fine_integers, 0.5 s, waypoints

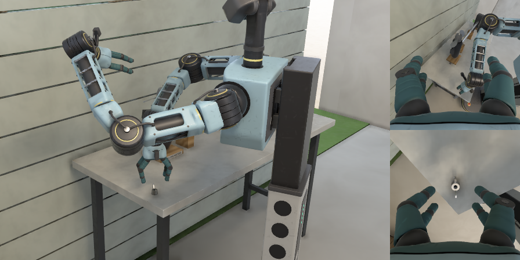R 375 41 74, 0 -1 -100, -82 -58 0, 70, tips 19 -43 131, 19 43 131, -19 43 131, -19 -43 131. L 500 113 488, 4 -87 -48, -98 -12 14, 112, tips 19 66 131, 19 -66 131, -19 -66 131, -19 66 131. Base. Camera -289 1457 905, 32 -87 -38, -93 -35 4
37534,4058,7380,27866,-14383,34,6973,1862,-4292,13141,1857,4301,13134,-1857,4295,13139,-1857,-4280,13121,49970,11281,48759,17043,-13916,8613,11170,1859,6612,13103,1857,-6615,13100,-1857,-6615,13100,-1857,6616,13100,0,0,0

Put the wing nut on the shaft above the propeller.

37537,3924,6086,28005,-14226,31,5020,1862,-3192,13141,1857,3201,13134,-1857,3195,13139,-1857,-3080,13121,49967,11271,48756,17034,-13914,8617,11170,1859,6612,13103,1857,-6616,13100,-1857,-6616,13100,-1857,6616,13100,3,3,-2
